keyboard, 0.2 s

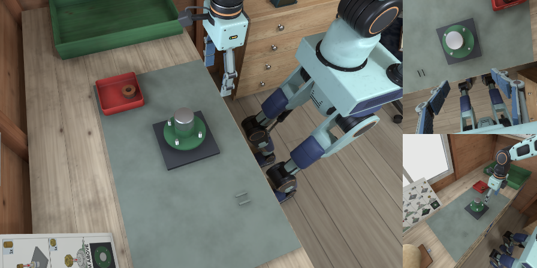R 55 500 487, -1 100 -1, -35 0 93, 100. Base. Camera 748, 2 85 52, 100 -3 0

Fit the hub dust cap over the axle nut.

> d17 r4 w11
